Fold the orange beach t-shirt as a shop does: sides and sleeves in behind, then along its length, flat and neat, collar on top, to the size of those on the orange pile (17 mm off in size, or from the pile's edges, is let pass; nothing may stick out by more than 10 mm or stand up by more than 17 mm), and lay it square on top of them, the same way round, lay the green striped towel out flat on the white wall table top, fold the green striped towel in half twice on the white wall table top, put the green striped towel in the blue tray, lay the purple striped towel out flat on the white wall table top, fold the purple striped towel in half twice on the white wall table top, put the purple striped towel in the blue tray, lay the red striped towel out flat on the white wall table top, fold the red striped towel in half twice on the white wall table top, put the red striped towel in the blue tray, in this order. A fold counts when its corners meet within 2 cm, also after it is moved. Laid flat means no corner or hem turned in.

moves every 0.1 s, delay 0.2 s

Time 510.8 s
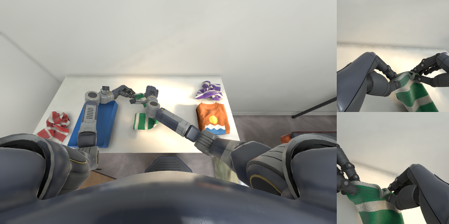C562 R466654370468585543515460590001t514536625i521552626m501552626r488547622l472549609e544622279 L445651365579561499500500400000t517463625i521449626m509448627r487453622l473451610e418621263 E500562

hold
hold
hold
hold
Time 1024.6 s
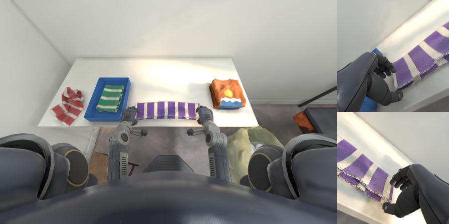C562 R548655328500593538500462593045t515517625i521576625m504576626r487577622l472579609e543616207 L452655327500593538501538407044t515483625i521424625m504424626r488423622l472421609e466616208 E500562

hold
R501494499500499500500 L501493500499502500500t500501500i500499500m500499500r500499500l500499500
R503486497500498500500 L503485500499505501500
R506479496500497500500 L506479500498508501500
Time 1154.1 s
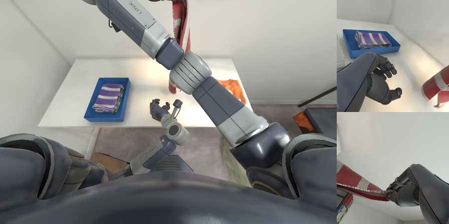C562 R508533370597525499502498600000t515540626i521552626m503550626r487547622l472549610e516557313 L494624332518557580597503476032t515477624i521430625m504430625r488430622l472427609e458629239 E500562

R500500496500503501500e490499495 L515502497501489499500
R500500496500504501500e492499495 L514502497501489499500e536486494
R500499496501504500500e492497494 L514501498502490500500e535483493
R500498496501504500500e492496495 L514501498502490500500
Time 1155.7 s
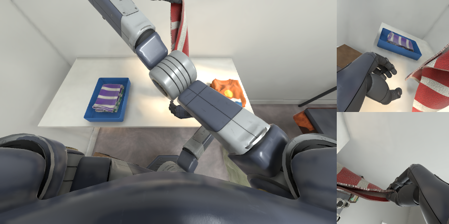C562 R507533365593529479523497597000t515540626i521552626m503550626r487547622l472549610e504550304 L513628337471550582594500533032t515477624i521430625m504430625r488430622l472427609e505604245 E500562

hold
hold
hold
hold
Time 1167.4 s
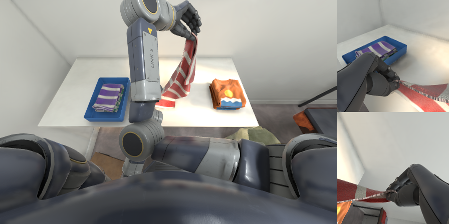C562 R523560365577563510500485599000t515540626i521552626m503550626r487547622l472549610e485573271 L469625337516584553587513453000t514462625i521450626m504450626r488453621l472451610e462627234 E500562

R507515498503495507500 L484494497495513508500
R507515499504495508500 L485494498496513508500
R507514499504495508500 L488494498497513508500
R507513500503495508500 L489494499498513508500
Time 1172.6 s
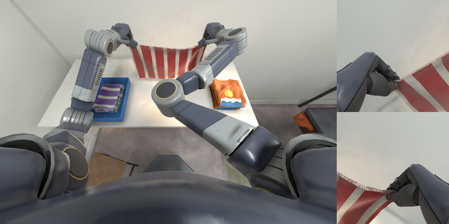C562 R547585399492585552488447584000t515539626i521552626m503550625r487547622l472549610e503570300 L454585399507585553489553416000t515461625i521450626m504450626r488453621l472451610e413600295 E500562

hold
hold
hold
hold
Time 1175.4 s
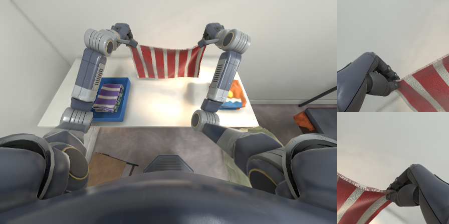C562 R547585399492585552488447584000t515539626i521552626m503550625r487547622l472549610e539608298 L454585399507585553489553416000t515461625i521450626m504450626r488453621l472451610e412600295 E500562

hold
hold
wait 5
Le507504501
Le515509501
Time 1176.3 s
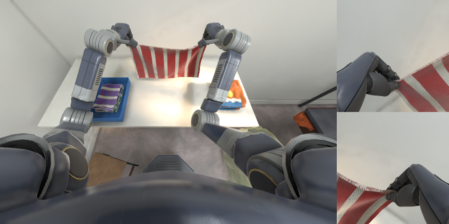C562 R547585399492585553488447584000t515539626i521552626m503550625r487547622l472549610e539608298 L454585399507585553489553416000t515461625i521450626m504450626r488453621l472451610e413600295 E500562

Le519511502
Le520511502
R501500500 L501501499e519509502
R502504502 L501505502e513506500
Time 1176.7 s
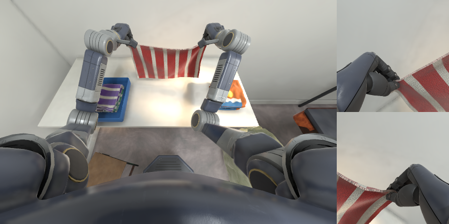C562 R547585399492585553488447584000t515539626i521552626m503550625r487547622l472549610e539608298 L454585399507585553489553416000t515461625i521450626m504450626r488453621l472451610e418603295 E500562

R503510504500501500500 L502510505
R504516506 L503515506500499500500
R504520505500501500500 L503520505
R503523501 L502522501501499500500
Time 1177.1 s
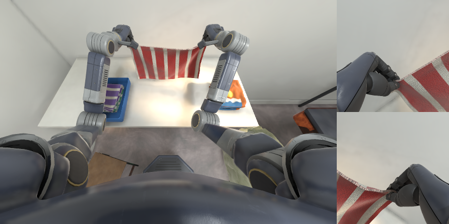C562 R548587400493585553488447584000t515539626i521552626m503550625r487547622l472549610e540609297 L454587400507585553489553416000t515461625i521450626m504450626r488453621l472451610e423607295 E500562

R502523495500501500500 L501523494501498500500
R501522486500502500500 L501522485
R500521478 L500521479500499500500
R499521476 L500520477500499500500
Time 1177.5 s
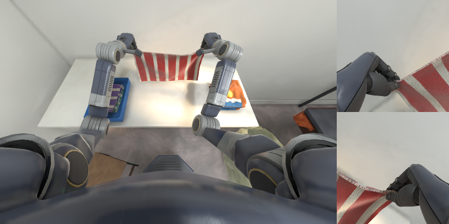C562 R549597401493585552489447584000t515539626i521552626m503550625r487547622l472549610e541613293 L455597401506585553490553416000t515461625i521450626m504450626r488453621l472451610e426611291 E500562

R500521478500501500500 L500520478
R501520479 L500520478499499500500
R500519478 L500520478
R500519478499501500500 L501519478
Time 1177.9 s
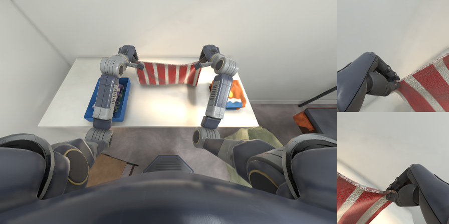C562 R549607393495585553491447584000t515539626i521552626m503550625r487547622l472549610e542620282 L455607392505585553492553416000t515461625i521450626m504450626r488453621l472451610e429619280 E500562

R501519477 L501518478499499500500
R500519477 L501518477
R500519478499500500500 L500519477499500501500
R500519478 L500519478499500500500
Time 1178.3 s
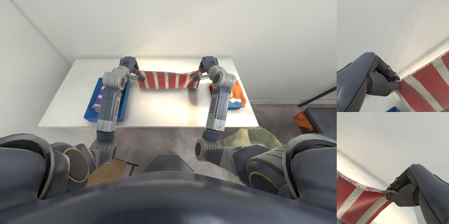C562 R549615383495585552492448585000t515539626i521552626m503550625r487547622l472549610e544626270 L455615383505585552493552415000t515461625i521450626m504450626r488453621l472451610e433625269 E500562

R500519478499501500500 L500519479499499500500
R500519478498501500500 L500519478498499500500
R500519478 L500519478
R500520479499500500500 L500519478499500500500
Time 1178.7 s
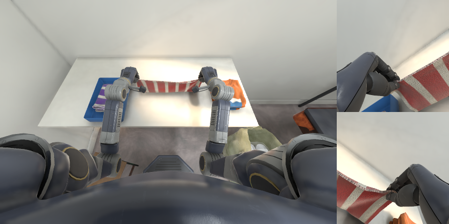C562 R549624374496586551493449586000t515539626i521552626m503550625r487547622l472549610e548629257 L455624374504586551493551414000t515461625i521450626m504450626r488453621l472451610e439628256 E500562

R500520479499501500500 L500520478
R500519478498501500500 L499520478498499500500
R500519478 L500519478
R500519478499500500500 L500519478
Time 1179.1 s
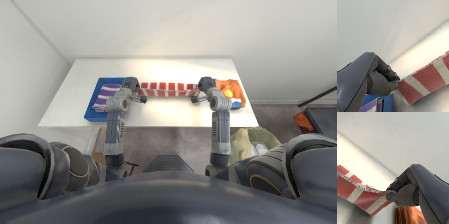C562 R549633365496587549493451587000t515539626i521552626m503550625r487547622l472549610e553630245 L455633364504587549494550413000t515461625i521450626m504450626r488453621l472451610e448630244 E500562

R500520478499500500500 L500519478499499501500
R500519478498501500500 L500519478498499501500
R500519477 L500519478e520492479
R500518477499501500500 L500518478498500500500
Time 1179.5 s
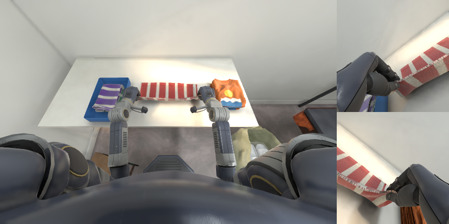C562 R549642355497588548494452588000t515539626i521552626m503550625r487547622l472549610e558628233 L454642355503588548495548412000t515461625i521450626m504450626r488453621l472451610e457628233 E500562

R500518477498501500500 L500517477
R500517477 L499517476498499500500
R500515476498501500500 L499516476
R500513477498501500500 L500514478498499500500e502491480
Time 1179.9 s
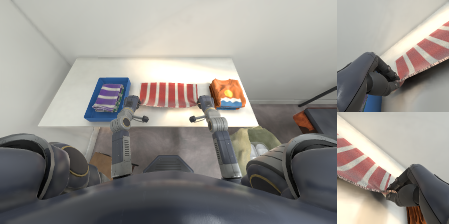C562 R549650346498589545495454589000t515539626i521552626m503550625r487547622l472549610e562625223 L454650346502589546495546411000t515461625i521450626m504450626r488453621l472451610e464624224 E500562

R500511480498501500500 L500511480498499500500e498492482
R499509484 L499508484
R499506489499500500500 L499506489499499500500
R500503494 L499503494
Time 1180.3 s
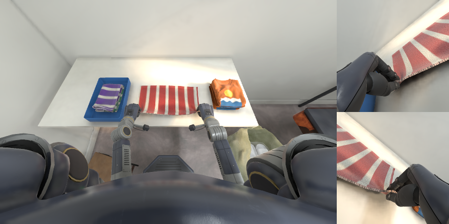C562 R550656336498590543496457590000t515539626i521552626m503550625r487547622l472549610e563620214 L454656336501590543497543410000t515461625i521450626m504450626r488453621l472451610e466620215 E500562

hold
hold
hold
hold
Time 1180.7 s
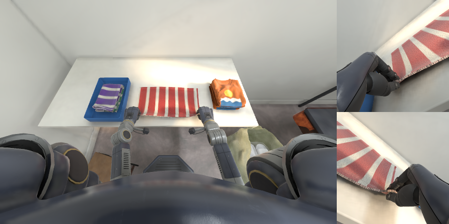C562 R549658333498591542497458591000t515539626i521552626m503550625r487547622l472549610e563619211 L454658333501591542497542409000t515461625i521450626m504450626r488453621l472451610e466618212 E500562

hold
R500500500 L501500500
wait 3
Rt501518493i499490496m501498498r500503500l500503500 Lt502483494i499508497m500503498r500497501l499497500
Rt501503498i500503500m501509500r500511501l498511501 Lt501498498i500495500m500492500r500491501l497489501
Rt500487499i500515501m501518501r499520501l499521500 Lt500513499i500484501m500482501r499482501l499479501
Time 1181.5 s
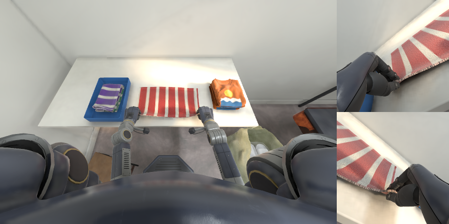C562 R549658333498591542496458591000t515539626i521552626m503550625r487547622l472549610e563619211 L454658333501591542497542409000t515461625i521450626m504450626r488453621l472451610e466618213 E500562

Rt500483499i500517500m500520501r500520501l501520500 Lt500517500i500480501m500479501r500479501l501479500
Rt500483499i500519498m500514500r501512499 Lt500517500i499482499m500487499r500487499l502487499
Rt500492499i500510498r501508499l501506499 Lt500508500i500490498m500494499r501492499l502494499
Rt500498500l500503499 Li500497499r500496499
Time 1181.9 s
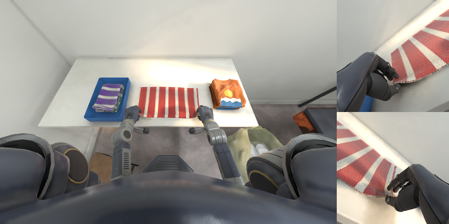C562 R549658333498591542497458591020t515529625i521563627m504566626r487565623l471568610e563619211 L454658333501591542497542409021t515471624i521437627m504433626r487435623l471431611e466618213 E500562

hold
hold
hold
hold
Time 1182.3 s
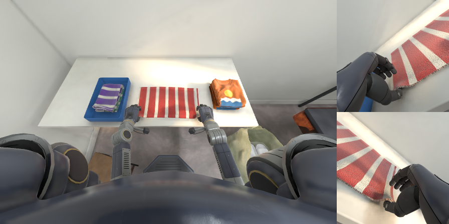C562 R549658333498591542497458591036t515521625i521573625m504573625r488573622l472575609e563619211 L454658333501591542497542409036t515479624i521428626m504428625r487427621l473426610e466618213 E500562

R499499498 L499499498
R499499497 L499499497
R500499496 L500499496
R500499495 L500499495
R500499495 L500499495
R500499496 L500499496
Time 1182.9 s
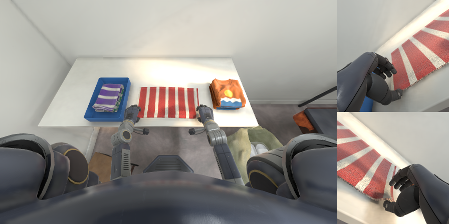C562 R549658332498591542496458591036t515521625i521573625m504573625r488573622l472575609e563619211 L454657332501591542497542409036t515479624i521428626m504428625r487427621l473426610e466618212 E500562

R500499496 L500499496
R500499496 L500500495
R500499495 L500500495
R500499495 L500499496
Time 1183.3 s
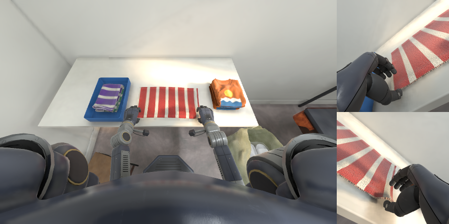C562 R549657331498591542496458591036t515521625i521573625m504573625r488573622l472575609e563618209 L454657330501591542497542409036t515479624i521428626m504428625r487427621l473426610e466617210 E500562

R499499496 L500498496
R499499497 L500499497
hold
L499500499
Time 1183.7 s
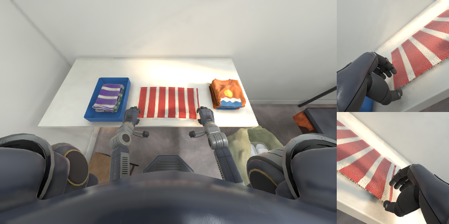C562 R549657329498591542497458591036t515521625i521573625m504573625r488573622l472575609e563617207 L454657329501591542497542409036t515479624i521428626m504428625r487427621l473426610e466616209 E500562

hold
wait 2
Le492501499
hold
R500497500499500500500 L500497501e493502500
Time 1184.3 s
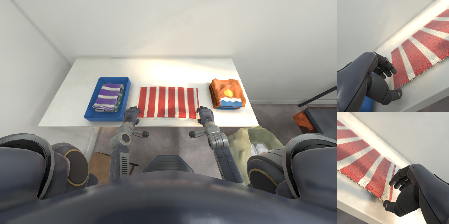C562 R549657329498591542497458591036t515521625i521573625m504573625r488573622l472575609e563616207 L454657329501591542497542409036t515479624i521428626m504428625r487427621l473426610e466615208 E500562

R500490502498501500500 L500491502498500500500e500503504
R499484504496501500500 L500484504496499500500
R500481508494501500500 L499481507494499500500
R500481513493501500500 L499481513493499500500
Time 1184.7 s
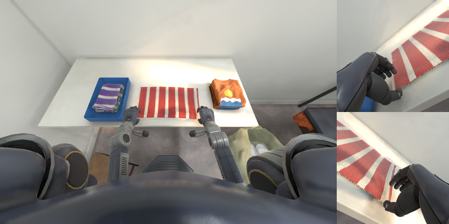C562 R549655329499591541497459591036t515521625i521573625m504573625r488573622l472575609e564617208 L455655329501591541497541409036t515479624i521428626m504428625r487427621l473426610e464616208 E500562

R499483520493501500500 L498483520492499500500
R499486527493501499500 L497486527492499500500
R498488533492501499500 L498488532493499500500
R499490536492501500500 L498490536493499500500
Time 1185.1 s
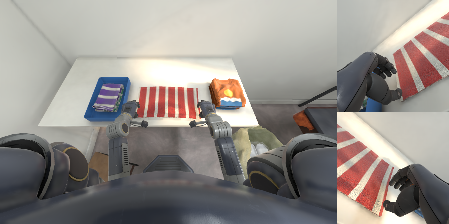C562 R549647335499595532499468595036t515521625i521573625m504573625r488573622l472575609e562623218 L454647335500595532499532405036t515479624i521428626m504428625r487427621l473426610e465622219 E500562

R499492538493501500500 L498492537493500500500
R499493537494500500500 L499494537493500500500
R500495535494500500500 L500495535494500500500
R501498532494500500500 L499497534494500500500
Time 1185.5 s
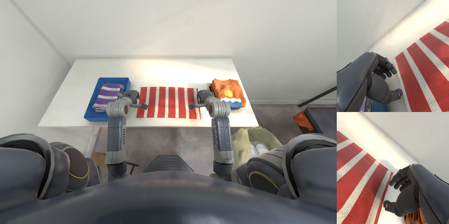C562 R549644350500598520500480598036t515521625i521573625m504573625r488573622l472575609e554629242 L453643349500598521500521402036t515479624i521428626m504428625r487427621l473426610e450629242 E500562

R501500530494500500500 L500500533494500500500
R501503530495500499500 L500502532495500500500
R502505530495501499500 L500504532495500500500
R502507530495500500500 L500506532495500500500
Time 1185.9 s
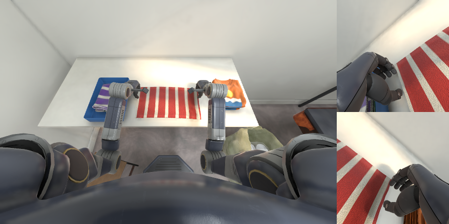C562 R549643364499599511499489599036t515521625i521573625m504573625r488573622l472575609e548628263 L453643364500599510500510401036t515479624i521428626m504428625r487427621l473426610e437627264 E500562

R502508530495500500500 L499509532495500500500
R502510528495500500500 L499510530496500499500
R502511525496500500500 L500511527496500499500
R502510520497500500500 L501510523497500500500e497483525
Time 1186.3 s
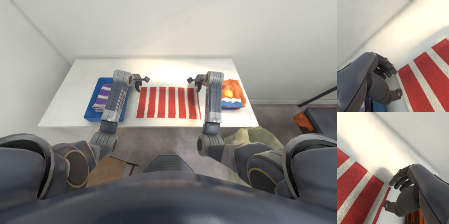C562 R549646377500600502500498600036t515521625i521573625m504573625r488573622l472575609e546623278 L452646378499600502500502400036t515479624i521428626m504428625r487427621l473426610e432620280 E500562

R502507515498500500500 L500508517498500501500
R501505509 L499505510
L500501504
hold
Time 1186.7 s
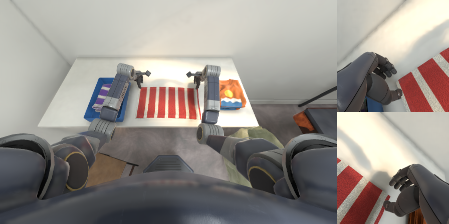C562 R550651386500600496499504600036t515521625i521573625m504573625r488573622l472575609e546617287 L452651388500600496500496400036t515479624i521428626m504428625r487427621l473426610e431613290 E500562

hold
hold
hold
R501502499 L501502499
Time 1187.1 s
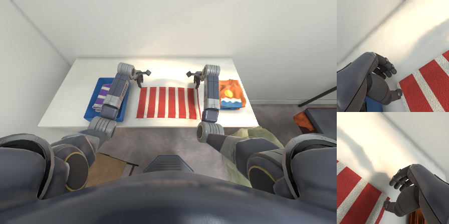C562 R550652388500600496499504600036t515521625i521573625m504573625r488573622l472575609e546617288 L452651390500600496500496400036t515479624i521428626m504428625r487427621l473426610e431613291 E500562

R501505499 L501505499
R501507498 L500507499
R500509498 L500509499
R500511498 L500512498
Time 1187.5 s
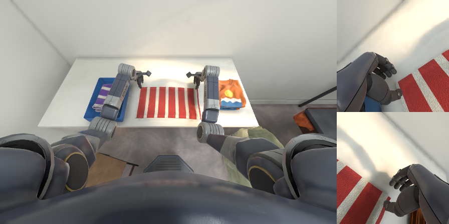C562 R550653388500600496499504600036t515521625i521573625m504573625r488573622l472575609e546617288 L453653390500600496500496400036t515479624i521428626m504428625r487427621l473426610e432613291 E500562

R500513498 L501513498
R501512497 L501512499
R501511497 L500510499
R501508498 L500507499
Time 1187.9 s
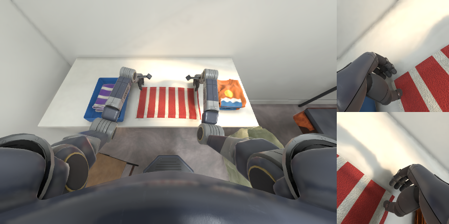C562 R550659387500600496499504600036t515521625i521573625m504573625r488573622l472575609e546618287 L453659390500600496500496400036t515479624i521428626m504428625r487427621l473426610e432614290 E500562

R500505499 L500505499
hold
Lt500499500
hold
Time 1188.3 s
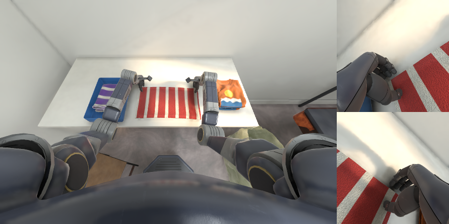C562 R550662387500600496499504600037t515521625i521573625m504573625r488573622l472575609e546619286 L453662390500600496500496400037t515480624i521428626m504428625r487427621l473426610e433614290 E500562

hold
R500500498t500506500i500497501m500495500r500494500l500494500 L500501498t500494500i500505500m500505500r500505500l500504500
R500500496 L500501497
R500501496t500506500i500496500m500495500r500494500l500494500 L500501495i500506500m500505500r500505500l500504500
R500501496t500505500i500494500m500495500r500494500l500495500 L500501495t500495500i500506500m500505500r500505500l500505500
R500500496t500505500i500494500m500495500r500494500l500495500 L500501496t500495500i500506500m500505500l500505500
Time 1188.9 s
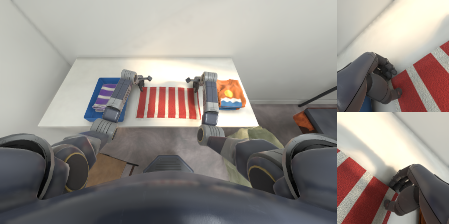C562 R550662386500600496499504600030t515525625i521571626m504569625r488569622l472570609e546619286 L453662390500600496500496400030t515476625i521432626m504431625r487431621l473429610e433615290 E500562

R500501496t500505500i500494500m500494500r500494500l500495500 L500501496t500496500i500506500m500505500r500505500l500506500
R500501496t500505500i500493500m500494500r500494500l500495500 L500501496t500495500i500506500m500505500r500505500l500506500
R500501496t501506500i500493500m500494500r500494500l500495500 L500501496t500495500i500506500m500505500r500505500l500506500
R501501497t501506500i500493500m500494500r500494500l500495500 L500501496t500495500i500507500m500506500r500505500l500506500
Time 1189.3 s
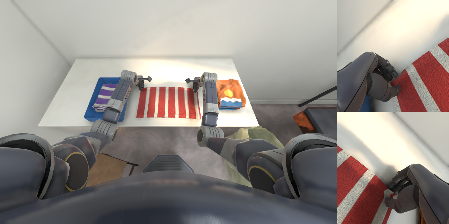C562 R550662385500600496499504600019t514530625i521564626m504563626r488561622l472564609e546620284 L453662388500600496500496400018t515471624i521439626m504437625r487436621l473435610e433615288 E500562

R501501496t501506499i500492499m500494499r500494499l500495500 L500501496t500495500i500507500m500506500r500505500l500506500
R501501496t500507499i500492499m500494499r500494499l500495500 L500501496t500495500i500507499m500506500r500505500l500506499
R500501496i500493499m500495500r500494500l500495500 L500502496t500494500i500507498m500506500r500505500l500506499
Rt500505500i500493499m500495500l500495500 L500502496t500493499m500506499r500505500l500506500
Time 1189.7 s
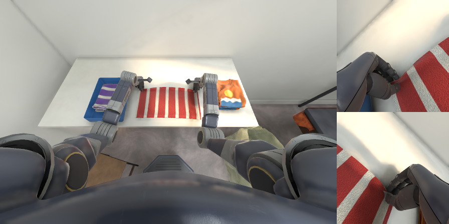C562 R550661384500600496499504600005t515535625i521556626m504555625r488554622l472558609e546620283 L453661387500600496500496400005t515466625i521446626m504444626r487443621l472443610e433616287 E500562

Rt500506500m500495500r500497500l500495500 Lt500497499i499504499r500506500
Rt501506498m500498499 Lt501490497i499508498r500506500
Rt501513496i499491497m500496498 Lt502484495i498511496m501506497
Rt502519493i498488495m501494497 Lt502479493i498513495m501506496
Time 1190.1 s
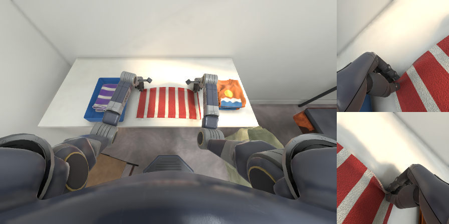C562 R550661383500600496499504600000t515537626i521552626m504551626r488548622l472551609e546621283 L453661386500600496500496400002t515464625i522447626m504448627r487449622l472450610e433617286 E500562

Rt502521492i498488495
Ri499487495
Rm500494497
hold
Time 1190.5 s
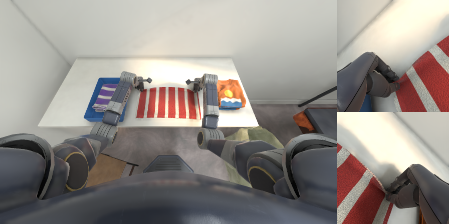C562 R550661383500600496499504600000t514539625i520552626m504550626r488547622l472549609e546621283 L453661386500600496500496400001t514464625i520449626m504448626r487453622l472451609e433617286 E500562

Rt502519493
hold
R500499498 L499500498
R500497498 L499497498
R501493498 L500494498
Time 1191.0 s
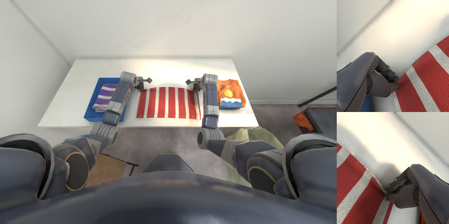C562 R550661383500600496499504600000t515539625i523551626m504549626r488547622l472549609e546621282 L453661386500600496500496400001t514464625i520449626m504448626r487453622l472451609e433617286 E500562

R501490498 L500490498
R500489498 L500489498
R500489498 L500489498
R500491499 L500491498
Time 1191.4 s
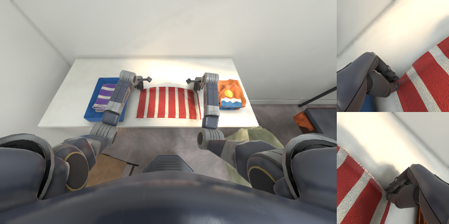C562 R550659382500600496499504600000t515539625i523551626m504549626r488547622l472549609e546621282 L453659385500600496500496400001t514464625i520449626m504448626r487453622l472451609e432617286 E500562

R500494499 L500494499
L500496499
R501498499
hold
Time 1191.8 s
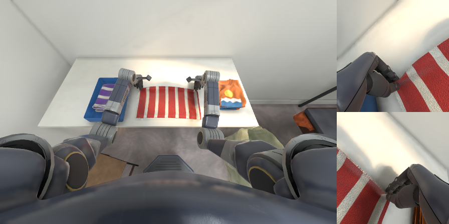C562 R550656382500600496499504600000t515539625i523551626m504549626r488547622l472549609e546621283 L453656385500600496500496400001t514464625i520449626m504448626r487453622l472451609e432617286 E500562

hold
R500500499
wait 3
R500496496501500500500 L500496496501500500500
R500493492502500500500 L500492493502500500500
